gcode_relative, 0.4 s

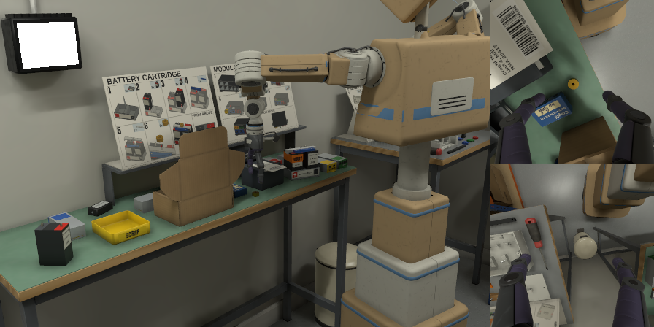R 341 -376 178, 0 0 -100, 0 100 0, 126, tips 0 -74 146, 0 74 147. L 317 431 80, 1 0 -100, -97 25 -1, 92, tips 0 57 147, 0 -52 147. Base. Camera -1066 1302 602, 82 -49 -28, -52 -85 -2

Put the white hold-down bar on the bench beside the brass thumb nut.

T2 G91 G1 X5.7 Y-17.8 Z67.0 A-0.4 B-0.1 C-4.1 S126.1
T2 M100 (thumb) 0.0 4.0 -0.6
T2 M100 (index) 0.0 -7.2 -0.5
